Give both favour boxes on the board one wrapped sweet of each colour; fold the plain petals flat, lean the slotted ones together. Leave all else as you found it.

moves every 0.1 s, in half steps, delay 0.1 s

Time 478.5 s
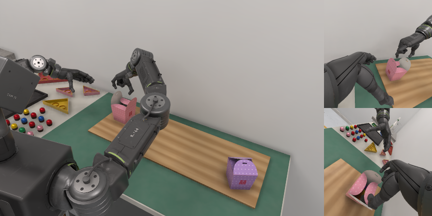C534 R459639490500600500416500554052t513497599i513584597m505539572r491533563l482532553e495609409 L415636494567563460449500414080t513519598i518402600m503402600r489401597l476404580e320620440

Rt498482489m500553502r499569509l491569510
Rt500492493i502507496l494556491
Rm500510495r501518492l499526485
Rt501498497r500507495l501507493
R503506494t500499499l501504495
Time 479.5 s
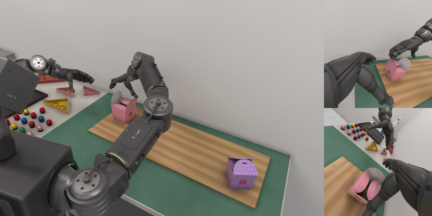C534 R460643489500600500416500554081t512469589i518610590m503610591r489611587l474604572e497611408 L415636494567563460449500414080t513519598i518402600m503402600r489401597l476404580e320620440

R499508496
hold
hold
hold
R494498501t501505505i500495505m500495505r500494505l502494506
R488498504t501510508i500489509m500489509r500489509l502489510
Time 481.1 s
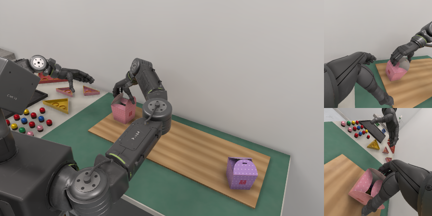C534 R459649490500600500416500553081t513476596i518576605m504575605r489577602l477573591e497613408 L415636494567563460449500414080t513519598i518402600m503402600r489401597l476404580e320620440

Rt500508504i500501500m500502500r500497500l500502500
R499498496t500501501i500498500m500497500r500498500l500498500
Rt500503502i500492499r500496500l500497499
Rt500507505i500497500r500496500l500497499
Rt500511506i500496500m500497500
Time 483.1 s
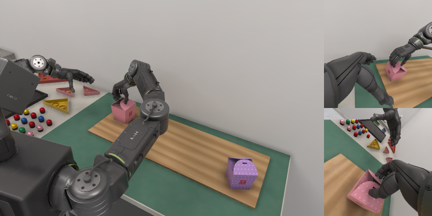C534 R456651492500600500415500553038t513514604i518563605m503565605r489566602l477568591e495615410 L415636494567563460449500414080t513519598i518402600m503402600r489401597l476404580e320620440

Rt500505500i500499500
hold
Rt500498500i500502500m500501500
hold
Rt500497500
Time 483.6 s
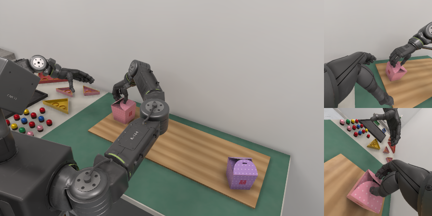C534 R456651492500600500416500553033t513518604i517563605m503564605r489566602l477568591e495615410 L415636494567563460449500414080t513519598i518402600m503402600r489401597l476404580e320620440

Ri500501500
Rt500498500
hold
R503500495500498500500
R505504495t500499500
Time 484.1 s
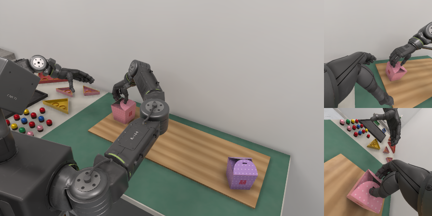C534 R456651492500600500416500554037t513515604i518564605m503565605r489566602l477568591e495615410 L415636494567563460449500414080t513519598i518402600m503402600r489401597l476404580e320620440

R507508493
R507508491
R509508491
R509506491t500498500i500501500m500501500
R507504493
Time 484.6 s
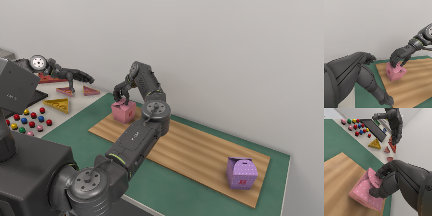C534 R458653491500600500415500553038t513515604i518564605m503565605r489566602l477568591e497616409 L415636494567563460449500414080t513519598i518402600m503402600r489401597l476404580e320620440

R505504495
hold
hold
Rm500499500
R501502496
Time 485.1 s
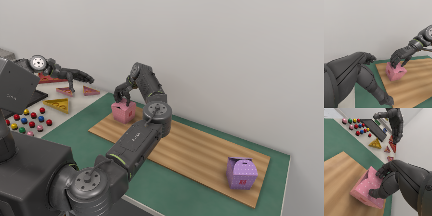C534 R458654490500600500415500553041t513513604i518566605m503566605r489566602l477568591e497616409 L415636494567563460449500414080t513519598i518402600m503402600r489401597l476404580e320620440

hold
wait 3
Rm500499500
hold
R496502501
R492500503
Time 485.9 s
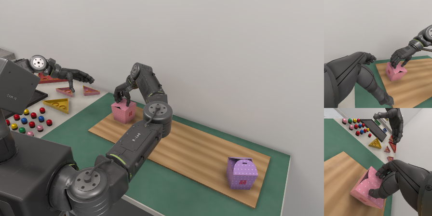C534 R458654490500600500415500553041t513513604i518566605m503566605r489566602l477568591e497616409 L415636494567563460449500414080t513519598i518402600m503402600r489401597l476404580e320620440

R487496506m500499501
R487492506
R488490504
R494490501m500501500
hold
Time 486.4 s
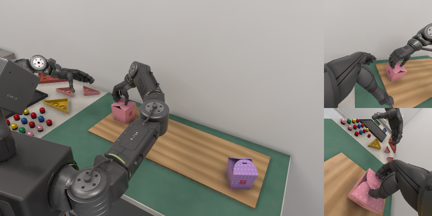C534 R456653492500600500415500553040t513513604i518565605m503565606r489566602l477568591e494615410 L415636495567563460449500414080t513519598i518402600m503402600r489401597l476404580e320620440

hold
hold
hold
hold
hold
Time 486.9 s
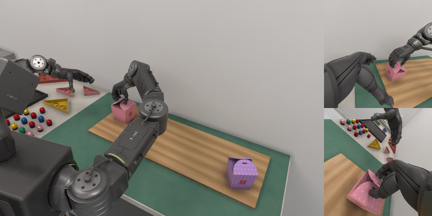C534 R456652492500600500415500553040t513513604i518565605m503566606r489566602l477568591e494615410 L415636494567563460449500414080t513519598i518402600m503402600r489401597l476404580e320620440

hold
R501472496t500495500i500506500m500505499r500505500l500505500
R501444494t500489500i500511500m500511499r500511500l501508500
R500410484t500484500i500516500m500516500r500516500l501512498e495452495
R498394470t500482499i500517499m500518500r500517500l500512496e506444485
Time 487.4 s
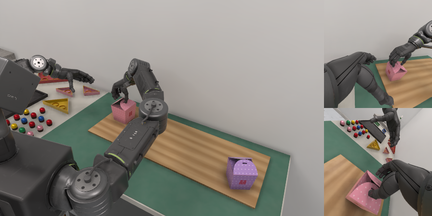C534 R456649492500600500415500553049t513509605i518570605m503570605r489571602l477572592e494614410 L415636495567563460449500414080t513519598i518402600m503402600r489401597l476404580e320620440

R498392444t500486499i500513499m500514500l500511495e534440467
R497406418i500508499r500507500l499508496
R496428394r500504500
R494450384
R495470392
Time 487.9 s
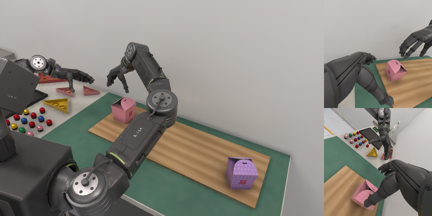C534 R455627477500600500415500553081t513490603i518589604m503589605r489590602l476587586e506601399 L415636494567563460449500414080t513519598i518402600m503402600r489401597l476404580e320620440

R496486414e550490451
R499494446
R498498474
hold
hold
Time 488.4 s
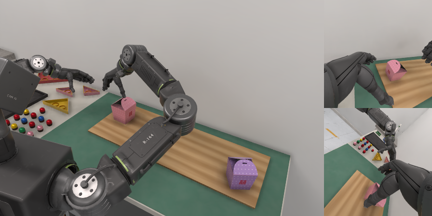C534 R454624464500600500415500553081t513490603i518588605m503589605r489590602l476587586e513599392 L415636494567563460449500414080t513519598i518402600m503402600r489401597l476404580e320620440

hold
hold
R501502510t500507501i500497501m500497500r500497500
R501504524t500512501i500492501m500492500r500491500l500496502
R503510540t500515501i500488501m500488500r500488500l500493504
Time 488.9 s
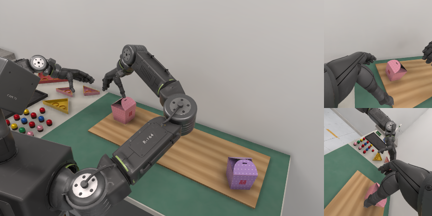C534 R454624464500600500415500553081t513491604i518588605m503589605r489590602l476587586e513599393 L415636494567563460449500414080t513519598i518402600m503402600r489401597l476404580e320620440

R505514550t500513500m500488500r500489500
R504516556t500512500m500488500r500489500
R504518558t500506500i500495499m500488500r500488500l501494502
R504522556t500505500i500491499m500495500r500490500l501490502
R506524556t500503500i500491500m500495500r500495500l500490502
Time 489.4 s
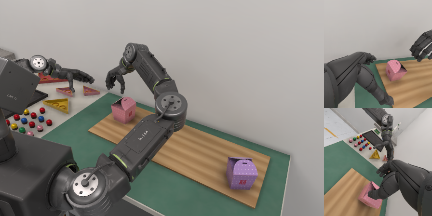C534 R455627475500600499415500553050t513510605i518575606m503571605r489572602l476580590e506602400 L415636494567563460449500414080t513519598i518402600m503402600r489401597l476404580e320620440

R505526554t500505500i500502500m500500499l500493501
R505530552t500510499i500502500m500497500r500499500l500496500
R504536546t500499500i500498500m500499500
R503542540t500502499i500493499
R502544530t500495500i500496500m500499500
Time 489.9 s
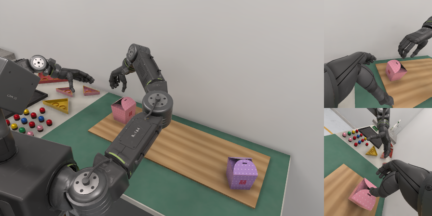C534 R456635488500600499415500553039t513516604i518568606m503566605r489566602l477568592e494607409 L415636494567563460449500414080t513519598i518402600m503402600r489401597l476404580e320620440

R502548518e482520513
R501552508
R502554500
R504548497
R503536495
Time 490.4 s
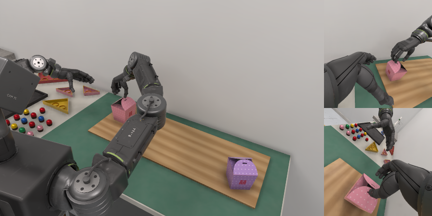C534 R456645492500600499415500553040t513513604i518566606m503566605r489566602l477568592e493611410 L415636494567563460449500414080t513519598i518402600m503402600r489401597l476404580e320620440

R503528495
R501522494
R503518494
R505514493
R509510493
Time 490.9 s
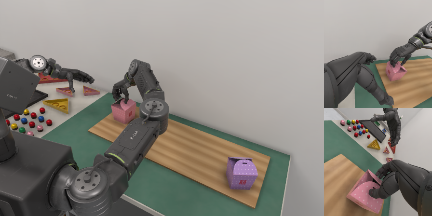C534 R456651492500600500415500553040t513513604i518566606m503566605r489566602l477568592e495615410 L415636494567563460449500414080t513519598i518402600m503402600r489401597l476404580e320620440

R509506493
R509506493
R509504493
R507504493
R505504493
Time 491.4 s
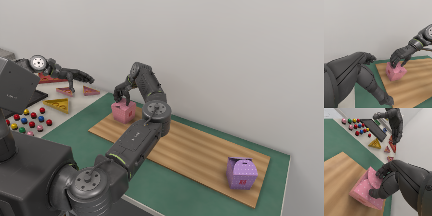C534 R458653491500600500415500553040t513513604i518566606m503566605r489566602l477568592e497616409 L415636494567563460449500414080t513519598i518402600m503402600r489401597l476404580e320620440

hold
hold
hold
hold
Ri500498499
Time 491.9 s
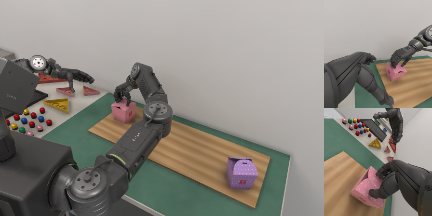C534 R459654490500600500415500553041t513513604i517567606m503566605r489566602l477568592e497616408 L415636494567563460449500414080t513519598i518402600m503402600r489401597l476404580e320620440

hold
hold
Ri500499500
Ri500500501
Ri500501501
Rm500500501
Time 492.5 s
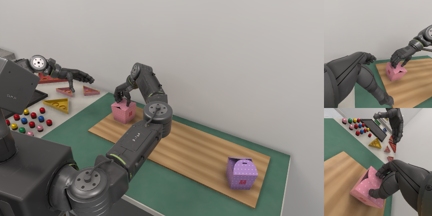C534 R459654490500600500415500553040t513513604i517565605m503566605r489566602l477568592e497616408 L415636494567563460449500414080t513519598i518402600m503402600r489401597l476404580e320620440

hold
hold
hold
Ri501501500
hold
hold
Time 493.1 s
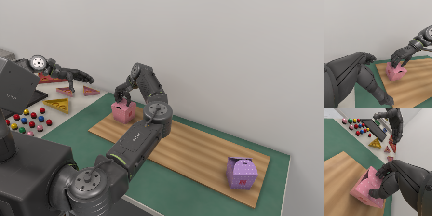C534 R459654490500600500415500553040t513513604i518566605m503565605r489566602l477568592e497616408 L415636494567563460449500414080t513519598i518402600m503402600r489401597l476404580e320620440

Ri500501500
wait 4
Rm500501500
R500502498
R496502501
R490500503
R487496506i499500500
R485492506
R488492504
